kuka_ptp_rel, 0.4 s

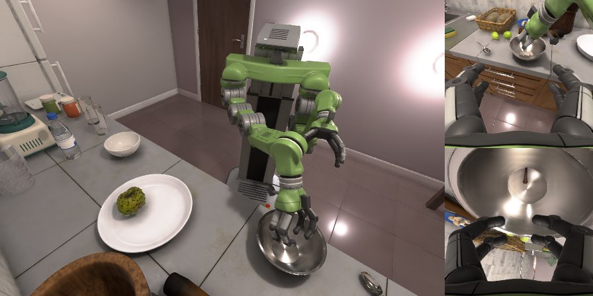R joints -26 82 10 25 29 -96 -82, 777 137 82, 53 25 -81, -66 72 -21, 40, tips 18 -28 130, 18 28 131, -18 28 130, -18 -28 130. L joints 8 -27 96 98 146 131 -140, 501 201 172, 89 -10 -44, -11 -99 0, 115, tips 18 65 147, 18 -65 147, -18 -65 147, -18 65 147. Torso joints 452. Camera 1094 2 612, -76 -19 -62, -26 97 3

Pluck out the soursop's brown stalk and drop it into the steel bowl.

R: PTP_REL {A1 -0.08, A2 -3.47, A3 9.44, A4 1.53, A5 4.57, A6 -10.15, A7 4.63}
L: GRIP(114.6)
